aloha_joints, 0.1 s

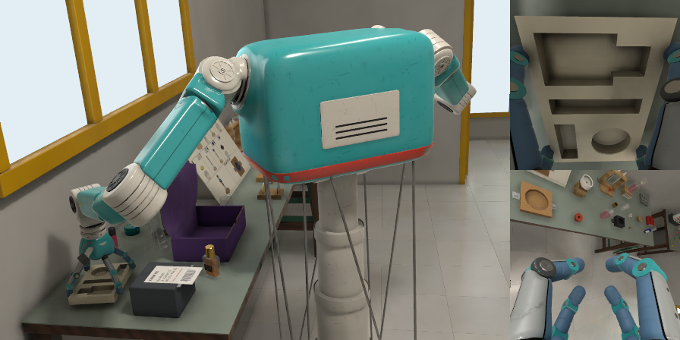R joints 32 49 -10 123 43 -86 109, 525 -299 349, 74 15 -66, 32 -94 14, 36, tips 0 -24 123, 25 0 123, 0 25 123, -25 0 123. L joints -41 46 20 107 55 -75 -80, 120 585 24, 2 0 -100, -39 92 -1, 126, tips 0 86 115, 83 0 116, 0 -83 116, -83 0 117. Torso joints 559. Base. Camera -1189 592 685, 90 -29 -31, -33 -94 -8
[-0.720, 0.811, 0.350, 1.865, 0.952, -1.315, -1.402, 1.00, 0.000, 0.086, 0.115, 0.083, 0.000, 0.116, 0.000, -0.083, 0.116, -0.083, 0.000, 0.117, 0.558, 0.847, -0.178, 2.140, 0.751, -1.505, 1.910, 0.28, 0.000, -0.024, 0.123, 0.025, 0.000, 0.123, 0.000, 0.025, 0.123, -0.025, 0.000, 0.123, 0.559, 0.000, 0.000, 0.000]

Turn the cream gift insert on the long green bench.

[-0.683, 0.773, 0.342, 1.907, 0.899, -1.369, -1.209, 1.00, 0.000, 0.079, 0.118, 0.073, 0.000, 0.121, 0.000, -0.071, 0.121, -0.072, 0.000, 0.122, 0.557, 0.847, -0.178, 2.141, 0.751, -1.505, 1.910, 0.28, 0.000, -0.024, 0.123, 0.025, 0.000, 0.123, 0.000, 0.025, 0.123, -0.025, 0.000, 0.123, 0.559, 0.000, 0.000, 0.000]
